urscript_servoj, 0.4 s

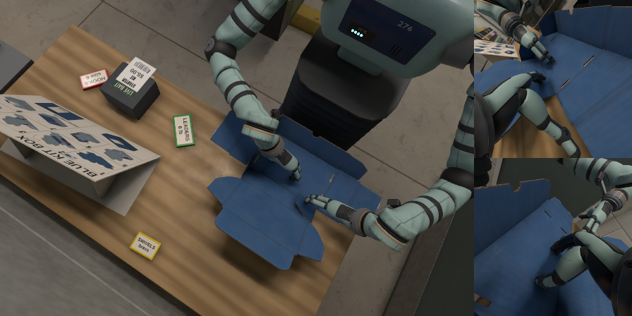R joints 40 30 -40 106 90 -88 -1, 405 -24 874, 0 1 -100, 9 100 1, 57, tips 13 4 104, 17 74 106, 4 73 105. L joints 36 33 -20 98 106 -110 -14, 451 148 887, 0 5 -100, -2 100 5, 81, tips 12 31 89, 18 -110 89, 4 -111 90. Torso joints 271. Base. Camera 699 -34 1732, -27 -13 -95, -54 84 4
servoj([0.6978, 0.5189, -0.6991, 1.8485, 1.5660, -1.5403, -0.0144]) # right
rq_move(75) # right
set_thumb([0.013, 0.004, 0.104]) # right
set_index([0.017, 0.074, 0.106]) # right
set_middle([0.004, 0.073, 0.105]) # right
servoj([0.6230, 0.5733, -0.3553, 1.7128, 1.8541, -1.9156, -0.2371]) # left
rq_move(0) # left
set_thumb([0.012, 0.031, 0.089]) # left
set_index([0.018, -0.110, 0.089]) # left
set_middle([0.004, -0.111, 0.090]) # left
set_torso([0.271])
set_base([0.000, 0.000, 0.0000])

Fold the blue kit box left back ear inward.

servoj([0.6849, 0.5125, -0.7045, 1.8289, 1.5505, -1.5330, -0.0365]) # right
rq_move(74) # right
set_thumb([0.012, 0.004, 0.104]) # right
set_index([0.017, 0.073, 0.105]) # right
set_middle([0.004, 0.074, 0.105]) # right
servoj([0.6101, 0.5872, -0.3317, 1.7360, 1.8788, -1.9423, -0.2231]) # left
set_thumb([0.012, 0.031, 0.090]) # left
set_base([0.000, 0.000, -0.0003])
